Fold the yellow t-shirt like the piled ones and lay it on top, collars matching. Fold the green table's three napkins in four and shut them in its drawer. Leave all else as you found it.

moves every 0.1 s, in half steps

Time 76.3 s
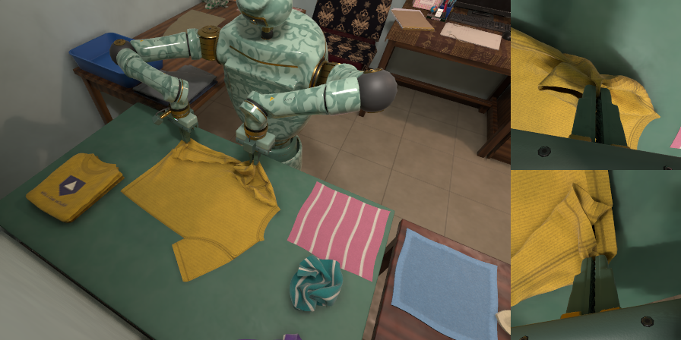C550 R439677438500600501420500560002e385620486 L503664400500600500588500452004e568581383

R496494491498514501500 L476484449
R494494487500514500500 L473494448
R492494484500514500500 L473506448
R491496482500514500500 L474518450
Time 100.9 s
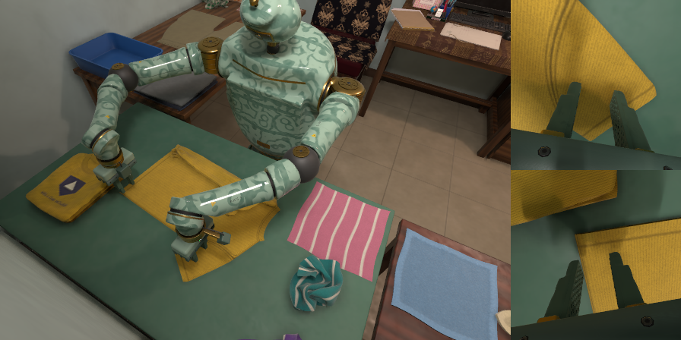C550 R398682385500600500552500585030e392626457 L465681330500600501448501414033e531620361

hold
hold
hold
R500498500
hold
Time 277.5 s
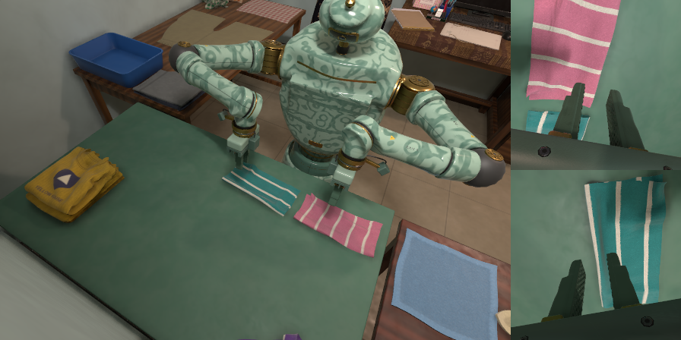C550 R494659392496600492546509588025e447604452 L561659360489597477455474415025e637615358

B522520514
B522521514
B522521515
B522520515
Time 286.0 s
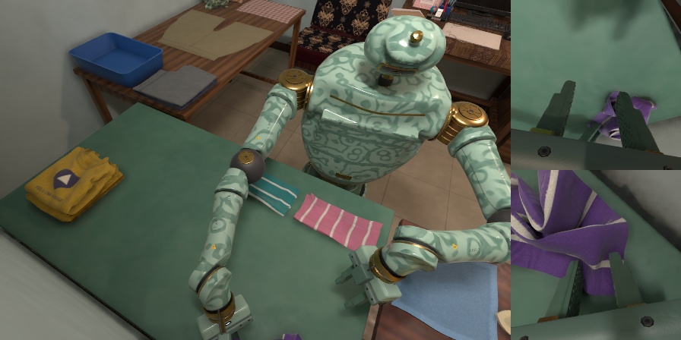C550 R495687272528583451413500451029e499631368 L557665300461592489520497402044e647628325

R501504502500500500492
hold
hold
R501504502502500501503
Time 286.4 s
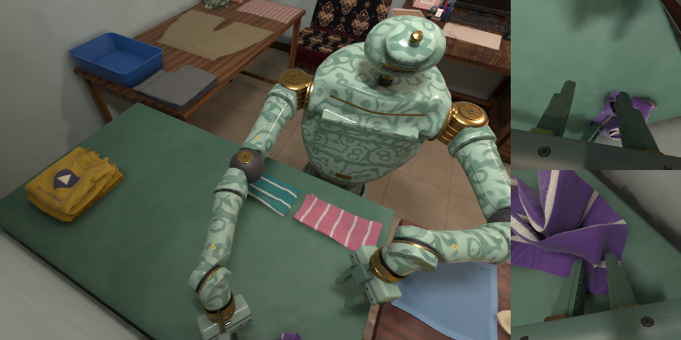C550 R495687272528582451413500451021e498631368 L557665300461592489520497402044e647628325

R501504502502500501494
hold
hold
hold
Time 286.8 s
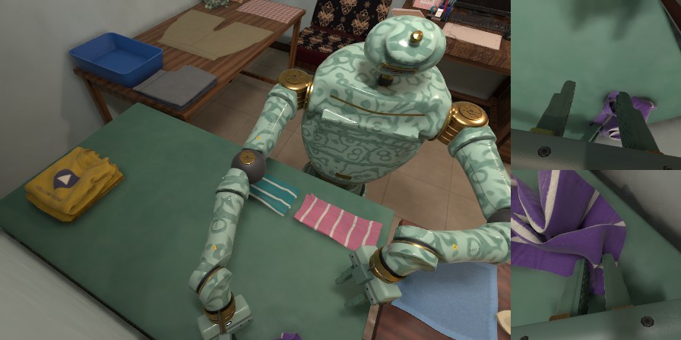C550 R495687272527583451413500451016e499631368 L557665300461592489521497402044e647628325

R501504502500500500494
hold
hold
hold
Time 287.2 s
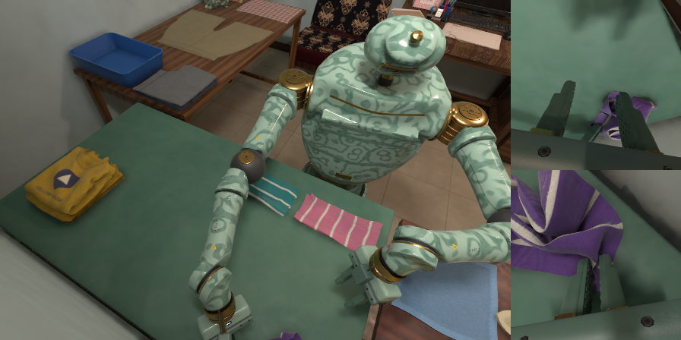C550 R495687272527583451413500451010e499631368 L557665300461592489520497402044e647628325

R501504502502500499495
R501504502502500499495
hold
hold
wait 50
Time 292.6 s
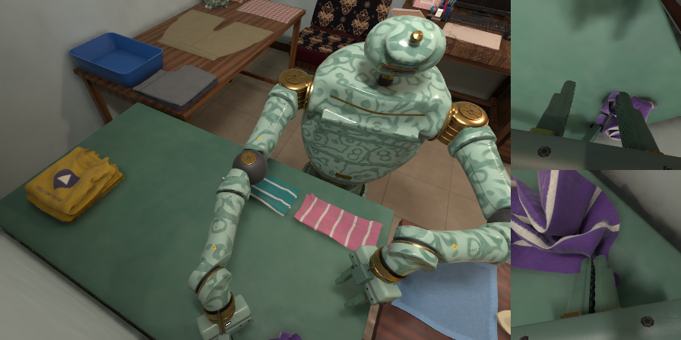C550 R495687272528583451413500451002e500631367 L557664300461592489520497402044e647628325

R495492510
R488482516
R482476524501502502500
R484480530502506501500
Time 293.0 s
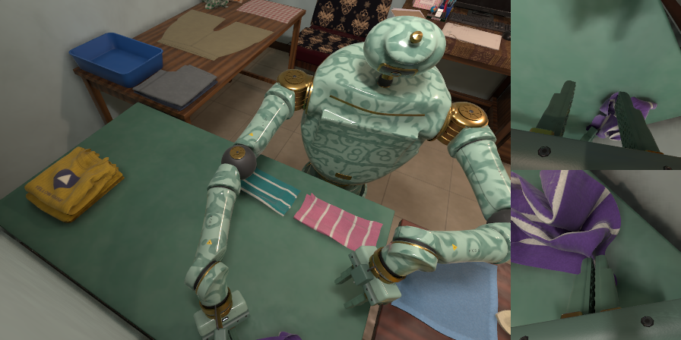C550 R493684274527583452413500452002e491629372 L556665300461592489520497402044e647628325

R481486539504508501500
R481488548506510500500
R481488556508510500500
R484488563508512500500
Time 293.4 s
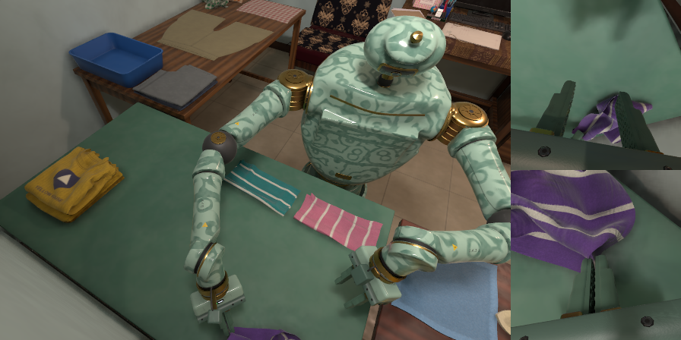C550 R489682284523585453409501458002e478626381 L557665300461592489520497402044e647628325

R484492570509512501500
R484494570509512501500
R486496571509514501500
R488496571509514501500e463476551
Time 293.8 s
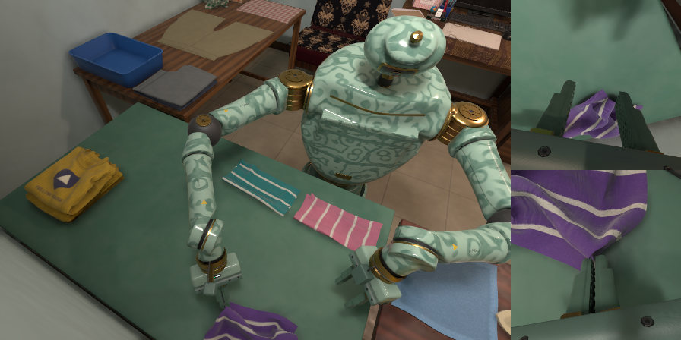C550 R486681298518588456406503467002e467622393 L557665300461592489520497402044e647628325

R489498568511514501500
R489498566511516501500
R490498564511518501500
R493498565511518503500
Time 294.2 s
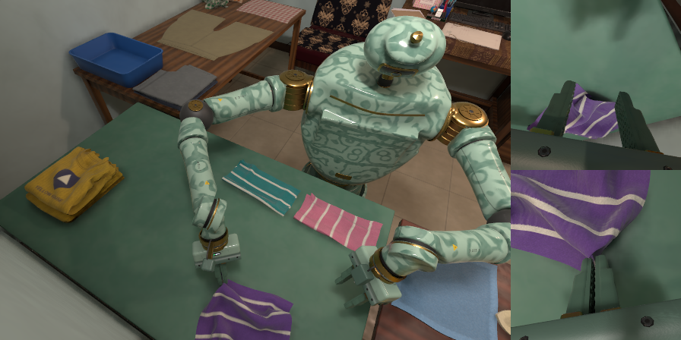C550 R484681313512591461402504479002e461619403 L557665300461592489520497402044e647628325

R495498560509516503500
R497500557509514501500
R497500553509514501500
R498498549509512501500
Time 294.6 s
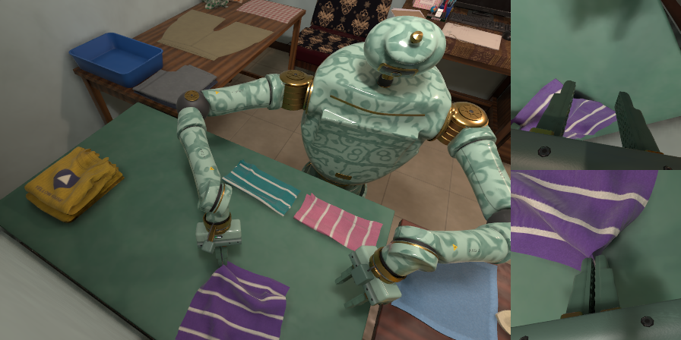C550 R483681325506594466401503490002e458617411 L557665300461592489520497402044e647628325

R501498544506510500500
R500500535506508500500
R500500521504506501500
hold
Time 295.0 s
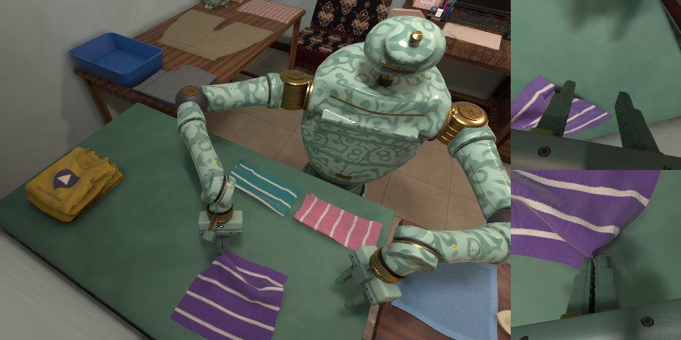C550 R483681332504595469400503497002e457616415 L557665300461592489520497402044e647628325

R501498502
hold
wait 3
R502498499
hold
